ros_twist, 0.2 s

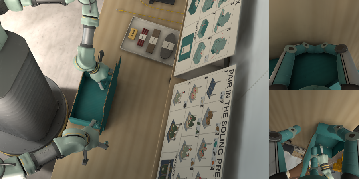R 600 -123 154, 18 34 -92, -95 29 -8, 74, tips 0 -45 146, 39 23 147, -39 23 147. L 531 190 5, 41 14 -90, 70 59 41, 4, tips 0 8 133, 3 -1 134, -17 -8 128. Base. Camera 804 -391 1593, -8 34 -94, 94 33 4

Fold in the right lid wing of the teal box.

right_twist: {linear: {x: -0.030, y: 0.083, z: 0.003}, angular: {x: 0.05, y: 0.04, z: -0.03}}
right_gripper: {position: 0.074}
right_thumb: {thumb_x: 0.000, thumb_y: 0.000, thumb_z: 0.000}
right_index: {index_x: 0.000, index_y: 0.000, index_z: 0.000}
right_middle: {middle_x: 0.000, middle_y: 0.000, middle_z: 0.000}
left_twist: {linear: {x: 0.000, y: 0.000, z: 0.000}, angular: {x: 0.00, y: 0.00, z: 0.00}}
left_gripper: {position: 0.008}
left_thumb: {thumb_x: 0.000, thumb_y: 0.000, thumb_z: 0.000}
left_index: {index_x: 0.000, index_y: 0.000, index_z: 0.000}
left_middle: {middle_x: 0.000, middle_y: 0.000, middle_z: 0.000}
cmd_vel: {linear: {x: 0.000, y: 0.000}, angular: {z: 0.00}}
